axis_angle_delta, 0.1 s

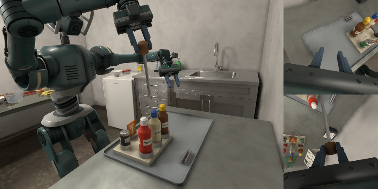R 570 -119 394, 48 -27 -84, 70 69 18, 29. L 510 271 191, 49 -46 -74, -68 -73 0, 38. Base. Camera 832 -538 390, -53 80 -27, 84 54 -6

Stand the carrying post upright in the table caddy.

right position: -1.0 1.0 0.1; rotation: -0.24 -0.34 0.91 9.4; gripper: 0.0
left position: 0.0 0.0 0.0
base: 0.0 0.0 0.0
